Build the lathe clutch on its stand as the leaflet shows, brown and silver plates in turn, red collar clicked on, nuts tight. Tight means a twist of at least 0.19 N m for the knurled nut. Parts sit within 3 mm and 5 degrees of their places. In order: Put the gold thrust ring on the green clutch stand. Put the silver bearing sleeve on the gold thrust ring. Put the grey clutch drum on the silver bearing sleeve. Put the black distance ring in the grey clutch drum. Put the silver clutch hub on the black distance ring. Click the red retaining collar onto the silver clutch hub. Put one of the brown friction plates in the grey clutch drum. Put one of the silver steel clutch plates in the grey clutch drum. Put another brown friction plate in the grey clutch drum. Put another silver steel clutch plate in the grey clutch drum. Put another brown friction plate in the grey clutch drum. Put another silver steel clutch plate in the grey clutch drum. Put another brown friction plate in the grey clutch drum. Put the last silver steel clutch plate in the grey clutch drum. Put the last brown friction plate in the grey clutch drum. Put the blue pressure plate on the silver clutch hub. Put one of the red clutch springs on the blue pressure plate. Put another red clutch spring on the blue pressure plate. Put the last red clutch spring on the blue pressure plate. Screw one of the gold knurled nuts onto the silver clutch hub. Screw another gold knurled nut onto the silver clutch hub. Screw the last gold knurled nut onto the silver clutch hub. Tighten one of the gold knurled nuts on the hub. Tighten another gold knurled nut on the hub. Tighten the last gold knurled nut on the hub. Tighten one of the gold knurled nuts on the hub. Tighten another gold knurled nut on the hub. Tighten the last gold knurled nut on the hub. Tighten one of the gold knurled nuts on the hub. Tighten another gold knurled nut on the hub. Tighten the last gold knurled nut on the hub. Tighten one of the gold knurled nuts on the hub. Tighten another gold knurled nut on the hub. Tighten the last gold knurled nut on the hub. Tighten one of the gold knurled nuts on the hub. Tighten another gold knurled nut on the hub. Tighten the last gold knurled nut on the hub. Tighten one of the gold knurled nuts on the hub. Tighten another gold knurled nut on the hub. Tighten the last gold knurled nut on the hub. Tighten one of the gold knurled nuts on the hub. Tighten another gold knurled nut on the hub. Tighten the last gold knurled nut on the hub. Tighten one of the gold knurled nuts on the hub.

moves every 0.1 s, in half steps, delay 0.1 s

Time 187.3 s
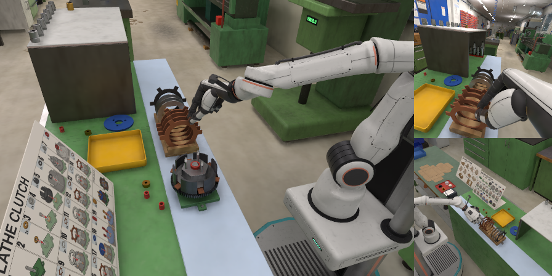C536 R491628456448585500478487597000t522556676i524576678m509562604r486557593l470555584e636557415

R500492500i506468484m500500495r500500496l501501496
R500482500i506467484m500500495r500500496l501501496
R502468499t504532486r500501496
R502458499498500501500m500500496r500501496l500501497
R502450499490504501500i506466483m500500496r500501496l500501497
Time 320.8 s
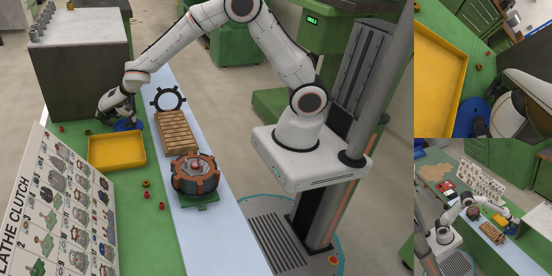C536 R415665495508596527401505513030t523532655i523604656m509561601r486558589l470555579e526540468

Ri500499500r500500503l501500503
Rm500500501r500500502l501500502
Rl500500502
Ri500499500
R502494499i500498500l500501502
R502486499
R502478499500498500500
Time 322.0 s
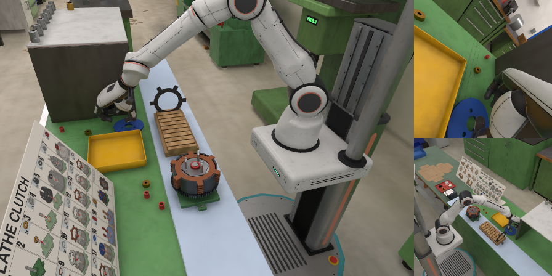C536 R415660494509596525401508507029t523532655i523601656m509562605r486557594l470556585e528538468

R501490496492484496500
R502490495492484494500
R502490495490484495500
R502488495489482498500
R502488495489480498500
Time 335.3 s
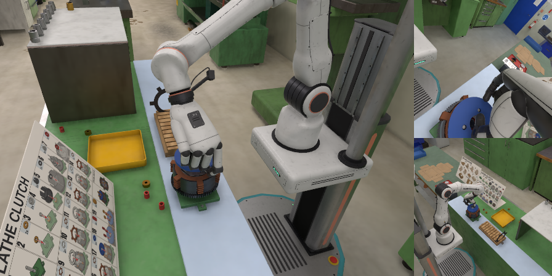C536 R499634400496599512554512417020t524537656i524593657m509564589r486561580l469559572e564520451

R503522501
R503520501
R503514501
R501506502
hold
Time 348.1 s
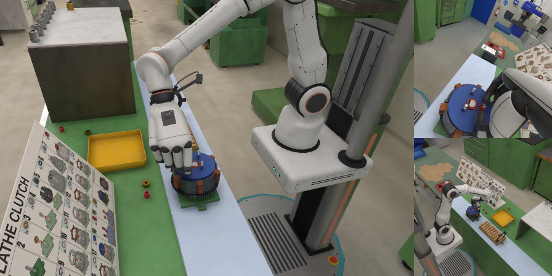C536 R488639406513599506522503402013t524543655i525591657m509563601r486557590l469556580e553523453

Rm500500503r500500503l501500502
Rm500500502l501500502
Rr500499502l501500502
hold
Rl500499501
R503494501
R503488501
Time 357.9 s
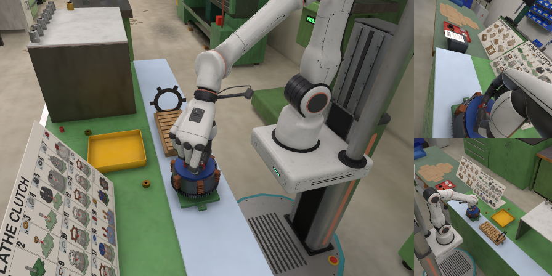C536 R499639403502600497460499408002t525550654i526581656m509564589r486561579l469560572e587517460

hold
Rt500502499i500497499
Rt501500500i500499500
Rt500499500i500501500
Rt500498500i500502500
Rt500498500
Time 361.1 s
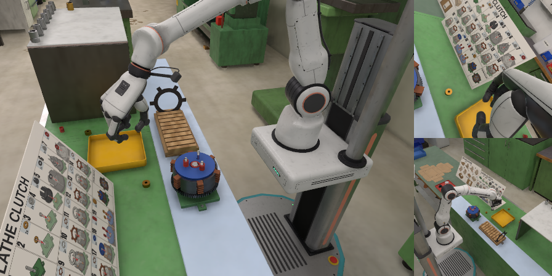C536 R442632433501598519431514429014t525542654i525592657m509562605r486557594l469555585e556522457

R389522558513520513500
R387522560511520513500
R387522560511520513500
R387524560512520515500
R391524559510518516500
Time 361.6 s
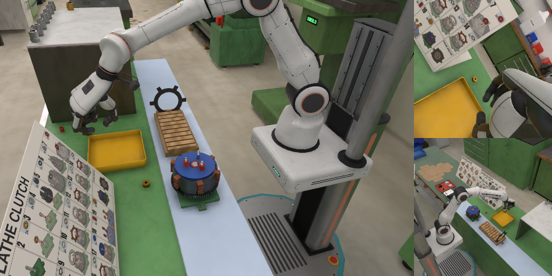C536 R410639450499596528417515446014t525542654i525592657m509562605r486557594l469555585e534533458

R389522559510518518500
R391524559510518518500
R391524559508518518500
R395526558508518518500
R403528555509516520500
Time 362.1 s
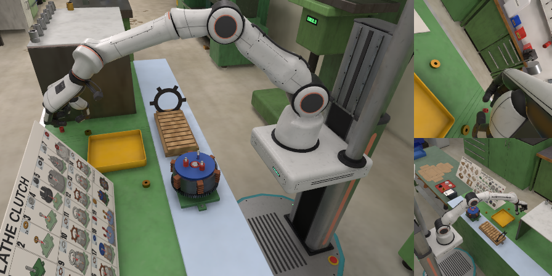C536 R380645468494593536408509463014t525542654i525592657m509562605r486557594l469555585e514552460

R418532550508512518500
R440534542507508514500
R464532530506506511500
R482524517503502508500
R494514506
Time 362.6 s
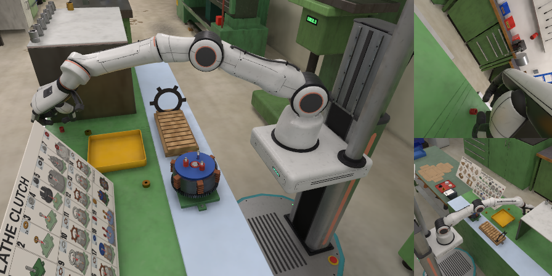C536 R362654479490590541404502473014t525542654i525592657m509562605r486557594l469555585e501574462

hold
hold
hold
hold
hold
hold
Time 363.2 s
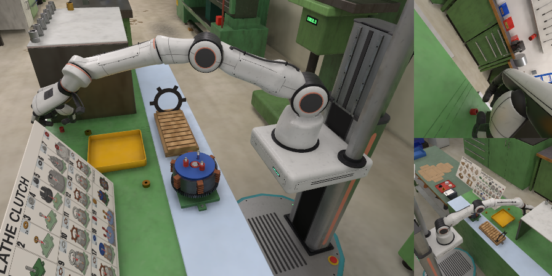C536 R362655480488590542404500472014t525542654i525592657m509562605r486557594l469555585e501575463

R503496497
hold
hold
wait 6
R503502501
R504506505
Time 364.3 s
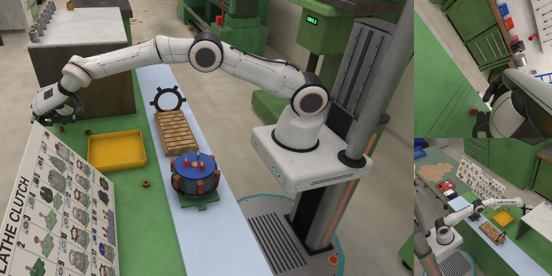C536 R362655480488590542404500472014t525542654i525592657m509562605r486557594l469555585e501575463

R503514509
R502522512
R500528513
R498528513
R498520511
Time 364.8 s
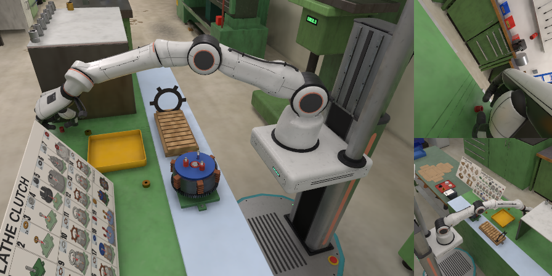C536 R361661482488590542404500473014t525542654i525592657m509562605r486557594l469555585e500577464

R500514506
R501504504
hold
hold
R502498499
Rt500505500i501495500
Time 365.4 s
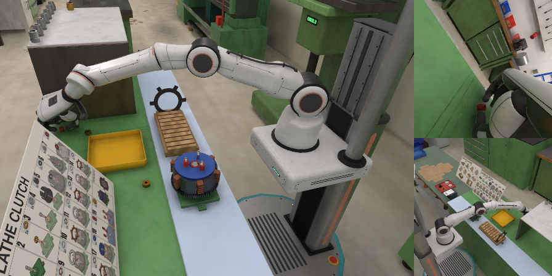C536 R361664484488590542404500472014t525542654i525592657m509562605r486557594l469555585e500580465

hold
Ri500495500
Rt500502500i500495500
Rt500502500i500495500
Rt500502500i501495500
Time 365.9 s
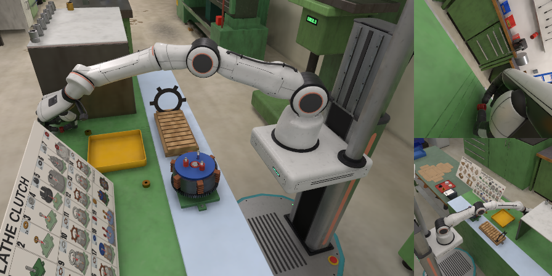C536 R361664484488590542404500472005t525547654i525585657m509562605r486557594l469555585e500580465

Rt500503500i501495500
Rt500499500i500499499
Rt500501499i500498498m500500499r500500499l501500499
Rt500504498i500496497m500500496r500500496l501501496
Rt501506498i501495498m500500495
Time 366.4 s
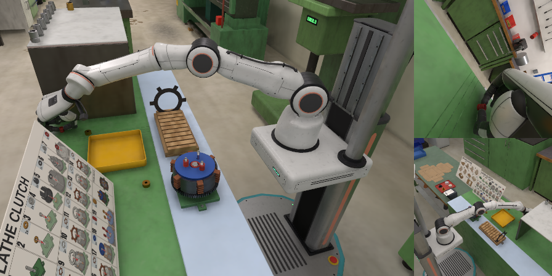C536 R361664484488590542404500472003t524548654i526582656m509562604r486557593l470555584e500580465

Rt501505498m500500495r500500496l501501496
Rt501506498i501495498m500500495r500500496l501501497
Rm500500496r500500496l501501497
Rm500500496r500501496l500501497
Rm500500496r500501496l500501497
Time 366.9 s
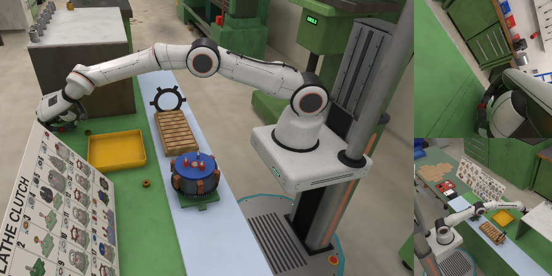C536 R361664484488590542404500472001t525549654i526581656m509562596r486557586l470557578e500580465

Rm500500496r499501496l500501497
R502496499m500500496r499501496l500501497
R502494499
R502488499m500502498r500502498l500501498
R502478499
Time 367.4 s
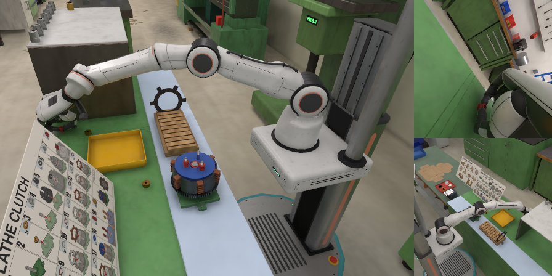C536 R361664484488590542404500473001t525549654i526581656m509562591r486558581l469559573e500580465

R509468497
R522462490499502498500m500501499r499502499
R542458479501504496500
R561458468500508494500
R582460455499512492500
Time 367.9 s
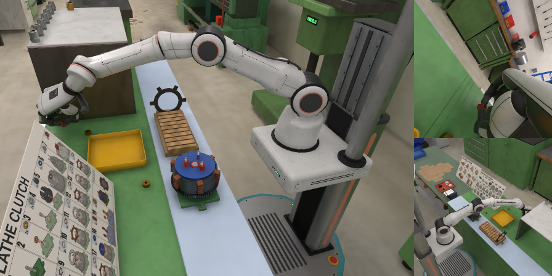C536 R367655481490590542403501475002t525549654i526581656m509565589r485561580l469560572e503570463

R598466447499512490500
R609470443498514488500
R612470444501514489500
R610470445501514489500
R612470444501514491500
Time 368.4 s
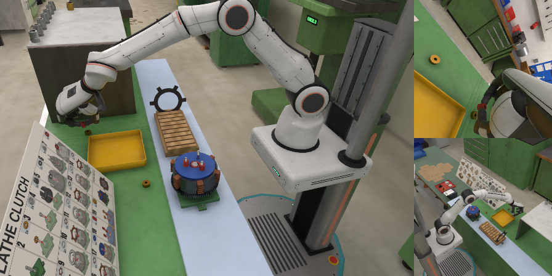C536 R395646466500591541401507486002t525549654i526581656m509565589r485561580l469560572e519545456

R611472447501516491500
R614472444502516493500
R610472445501514496500
R613472446501516496500
R611474449502516495500
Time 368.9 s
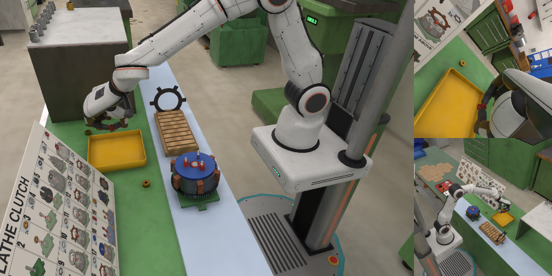C536 R425639451507591541400508499002t525549654i526581656m509565589r485561580l469560572e541529450

R613474446502516495500
R614474446503516497500
R614474446504516499500
R615474447504516499500
R613474448502516499500
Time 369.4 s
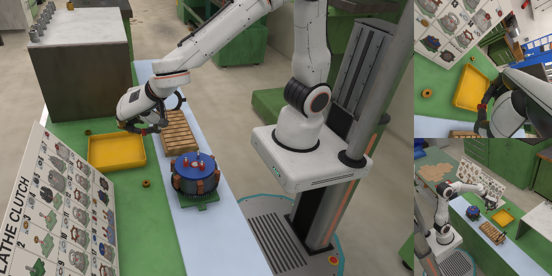C536 R457632436511590541401506513002t525549654i526581656m509565589r485561580l469560572e562520449

R611476449503514501500
R613476448503514501500
R608478450502514499500
R601484455502514499500
R582496463502512499500
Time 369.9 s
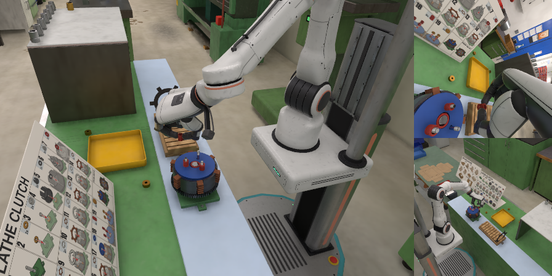C536 R486625422511590541403501525002t525549654i526581656m509565589r485561580l469560572e578517454

R559508473501508497500
R533516486501506496500
R513516495
R502512499
hold
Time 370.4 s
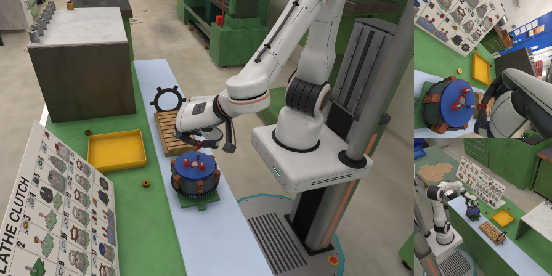C536 R498628417513590541405500530002t525549654i526581656m509565589r485561580l469560572e580517454

R501500502
hold
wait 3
R499500503
hold
hold
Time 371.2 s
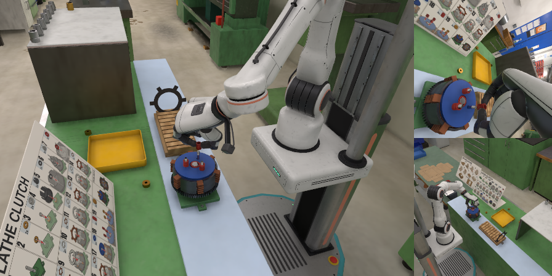C536 R498629417514590541405501530002t525549654i526581656m509565589r485561580l469560572e579517453

hold
R501506502
R501512502501502497500
R501514502t502506498i501495499
R498510501
R500504500
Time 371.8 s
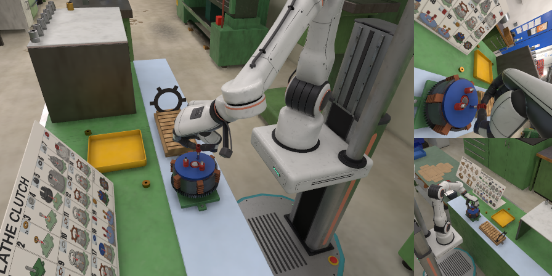C536 R498631417515590542405502531002t525549654i526581657m509565589r485561580l469560572e578517452

R502502499
R504500501
R505500502
R504500505
R499502504
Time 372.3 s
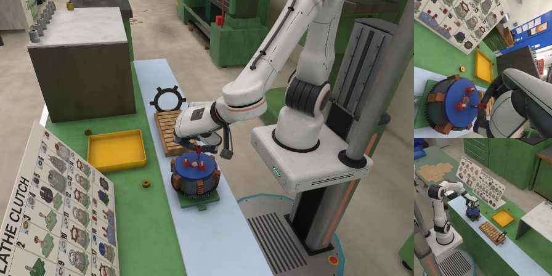C536 R498632417515590542405502531002t526550654i526581658m509565589r485561580l469560572e578517451

hold
R499500503
R498500501
R497502499
R500512500
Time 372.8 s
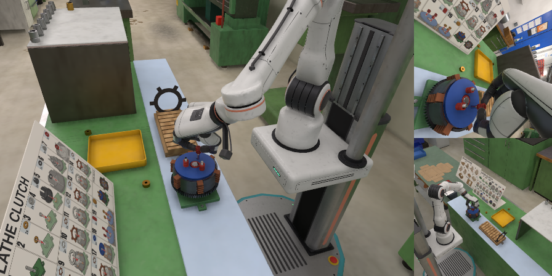C536 R497632417515590541405502531002t526550654i526581658m509565589r485561580l469560572e578517451

R503522501
R503528503
R501524502
R501514502
Rt500505498i500494497
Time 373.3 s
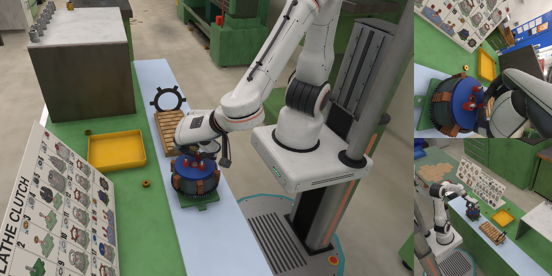C536 R498638417515590542405502531002t526550654i526581658m509565589r485561580l469560572e575518448

hold
R501500502
Rt500504498i501495497
Rt500501499i500498499
Rt500499500i500501500
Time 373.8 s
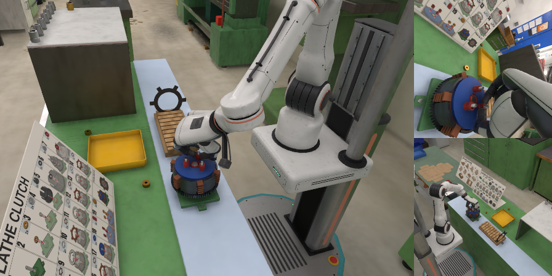C536 R498639417515590542405502531002t525549654i526581657m509565589r485561580l469560572e575518448

Ri500502500
Rt501498500i500502500
Ri500502500
Rt500494501i499507500m500499502r500499502l500499502
Rt499494500i499507499m500499508r500500505l500500504
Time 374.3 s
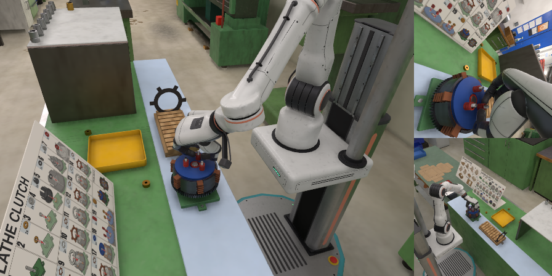C536 R498639417515590542405502531006t526547654i525584657m509564589r485561580l469560572e575518448

Rt499497500m500499508r500499506l500498505
Rm500500509r500499504l501497508
Rm499499508r501496506
Rm499499507r500497506l501500502
Rr500498505l501500502
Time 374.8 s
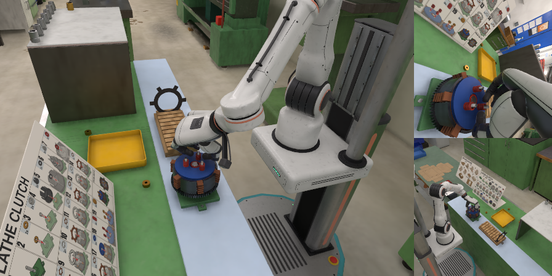C536 R498639417515590542405502531013t525543654i524591656m509562602r486557589l469556582e575518448

Rm500500502r500500503l501500502
Ri500499500r500501502l501499503
R501498502
R501492502r500500501
R501482502
R494466506498500501500
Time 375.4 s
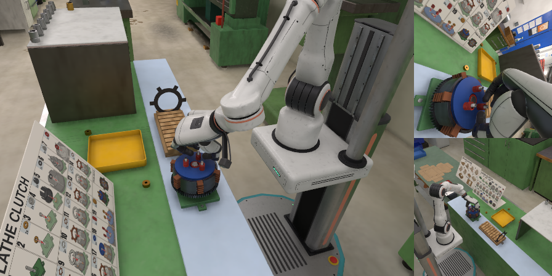C536 R498638417515590542405502531012t525543654i525591657m509562605r486557594l470556584e575518448

R486456513t499497500i499503500
R462454526493500498500t499496500i499504500
R438464541490498497500
R413482555489498498500t500498500
R398500565487498498500
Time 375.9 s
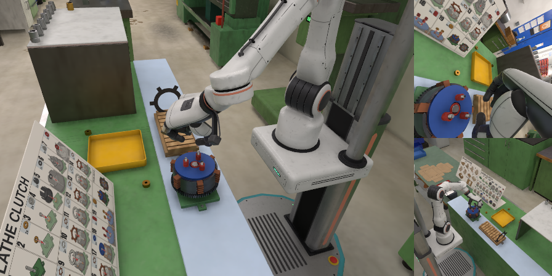C536 R489628422516591537405505530018t524539654i524595657m509562605r486557594l470556585e579517454

R390512568487498500500
R388518568486498503500
R390524568487496505500
R390526568486496507500
R389528566486498509500
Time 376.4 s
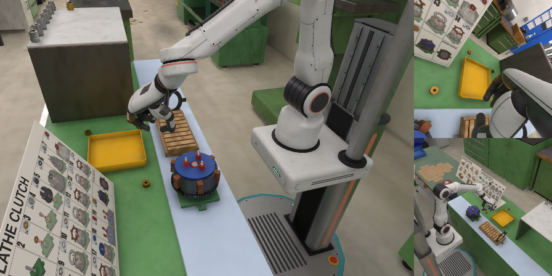C536 R460631439518595526404511527019t524538654i524595657m509562605r486557594l470556585e567519452

R391528565488498508500
R392530567488498508500
R392532567487498511500
R392532567487498513500
R392532567489500512500
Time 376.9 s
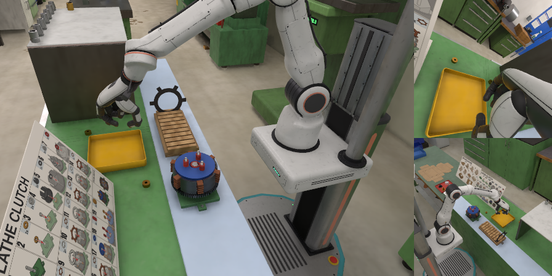C536 R429640456515598514403511524019t524538654i524595657m509562605r486557594l470556585e545526455

R394532566490500514500
R396534566490500514500
R400536564490500514500
R408538557490500514500
R430540543494500513500
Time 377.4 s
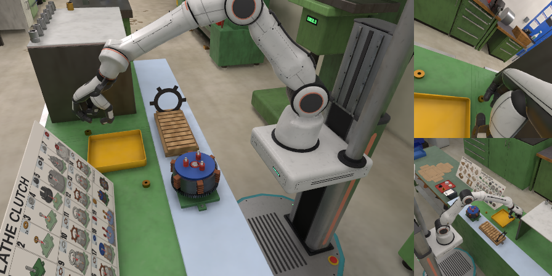C536 R400649474507600504403506522019t524538654i524595657m509562605r486557594l470556585e523542463

R453540529495500510500
R477532514
R493524505
hold
R501504497501500504500
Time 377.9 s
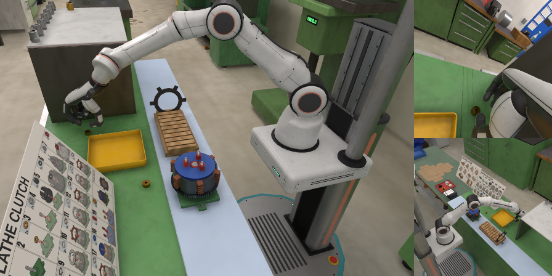C536 R388658481502600499402502521019t524538654i524595657m509562605r486557594l470556585e514552468

hold
R502498499
hold
hold
R504498499
hold
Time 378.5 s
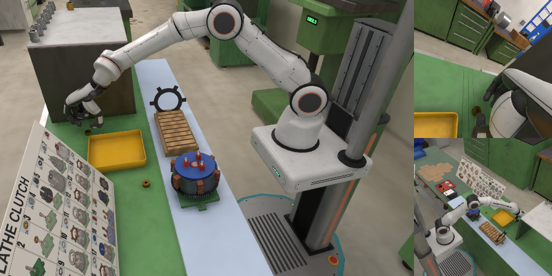C536 R388659481500600500402501521019t524538654i524595657m509562605r486557594l470556585e514552468

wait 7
R502500499
R502504499
R502506499
R504508499
R504508499
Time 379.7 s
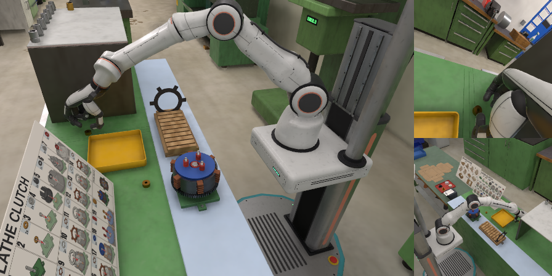C536 R388660481501600500402501521019t524538654i524595657m509562605r486557594l470556585e514552468

R502508499
R500506500
R502508499
R502508499
R502510499
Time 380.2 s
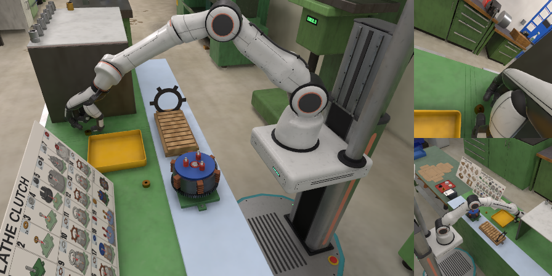C536 R388662480501600500402501521019t524538654i524595657m509562605r486557594l470556585e513553468

R503508501
R503508501
R502508499
R502508499
R502506499
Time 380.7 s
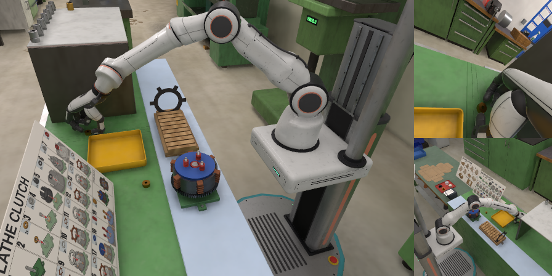C536 R388666480501600500402501521019t524538654i524595657m509562605r486557594l470556585e512555468

R502508499
R502498499
R504496499i500501501
hold
hold
